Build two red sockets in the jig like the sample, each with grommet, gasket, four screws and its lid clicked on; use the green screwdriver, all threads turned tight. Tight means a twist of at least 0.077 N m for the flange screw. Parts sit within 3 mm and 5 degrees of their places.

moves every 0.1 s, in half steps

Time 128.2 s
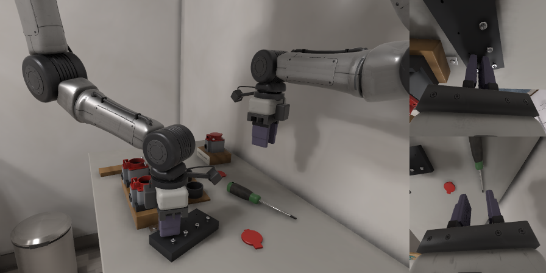C517 R537549399500600500563500577031e574496327 L484585360500600500530500405008e416513397

hold
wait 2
L500494500
L500486500
L497474505500502500500
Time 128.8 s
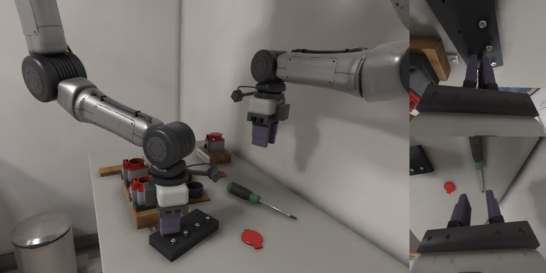C517 R537549399500600500563500577031e574496327 L484583360500600500530500405008e416513397

L493460509500506500500
L485444522500516498500
L477434534500528498500e477490562
L463430552502542500500
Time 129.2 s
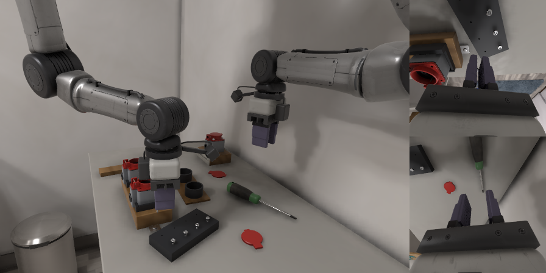C517 R537549399500600500563500577031e574496327 L481571366501600500516500401008e411512405

L455430565502552500500
L447440577502562500500
L440458586502568498500
L437478592504574497500e459436615
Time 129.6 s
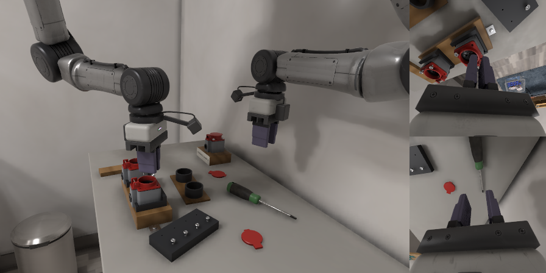C517 R537549399500600500563500577031e574496327 L469560382503600501471502404008e403505426

L435492595504576499500
L440504588504570499500
L449514575502558500500
L463522550502542500500
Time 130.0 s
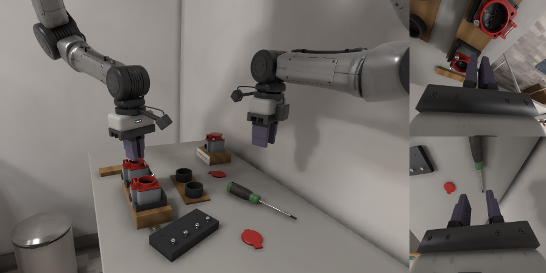C517 R537549399500600500563500577031e574496327 L457561399504600502430504428008e395491445

L478528532502526500500
L490526514502514500500
L497520505
L500510502500500500500
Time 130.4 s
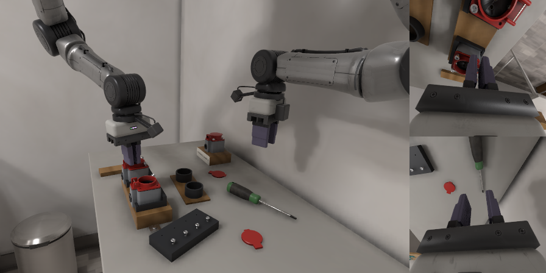C517 R537549399500600500563500577031e574496327 L455566402505600502424505435008e394488447

hold
L500500500
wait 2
L500502498
L500506498
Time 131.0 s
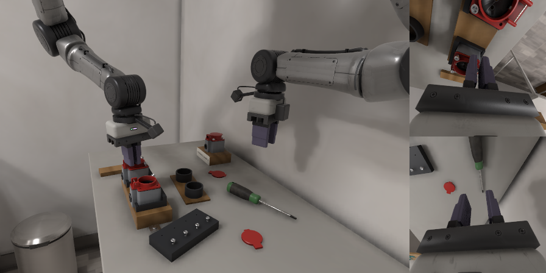C517 R537549399500600500563500577031e574496327 L455567402505600502424505435008e394489447

L500510500
L500510500
L500508500
L500506500
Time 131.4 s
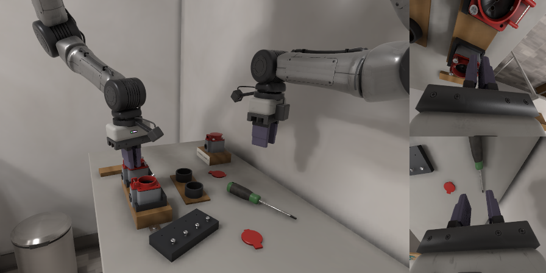C517 R537549399500600500563500577031e574496327 L455568402504600502424505435008e394489446

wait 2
L500502500
L500498500
L498498502
L499498504
L499502504
L500506502
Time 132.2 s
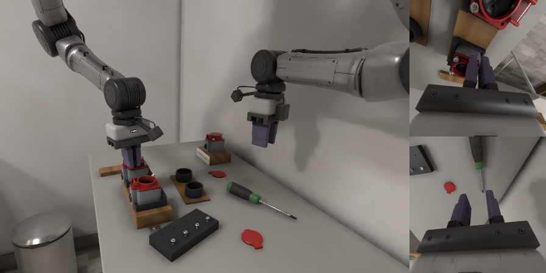C517 R537549399500600500563500577031e574496327 L455568402505600502424505435008e393489447

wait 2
L500502500
L500498498
L499498496
L499498494
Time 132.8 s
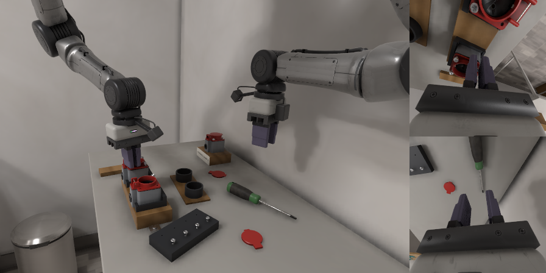C517 R537549399500600500563500577031e574496327 L455568402505600502424505435008e393489446

L499502496
L500506498
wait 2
L500502500
L500498500
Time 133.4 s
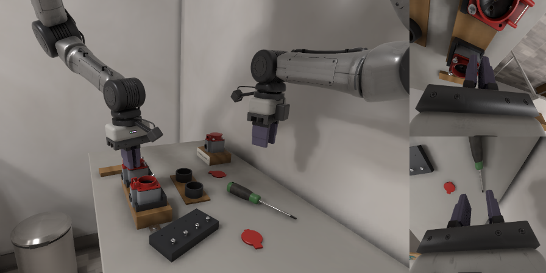C517 R537549399500600500563500577031e574496327 L455568401505600502424505435008e393489446

L504498501
L507498503
L504502501e509498505
L502506500
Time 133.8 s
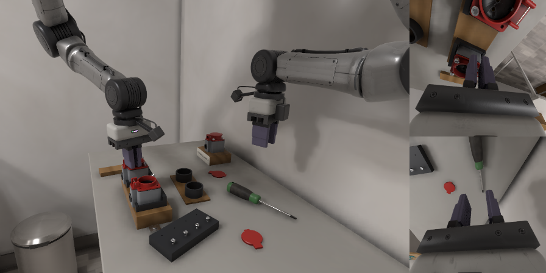C517 R537549399500600500563500577031e574496327 L456568402505600502424505435008e394489447

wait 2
L500500500
hold
L498500502
L496500503
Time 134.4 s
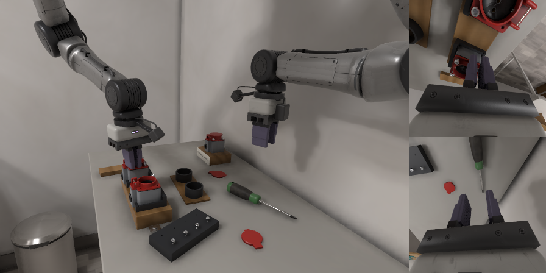C517 R537549399500600500563500577031e574496327 L456568402505600502424505435008e395489447

L494500501
L494500499
L495500497
hold
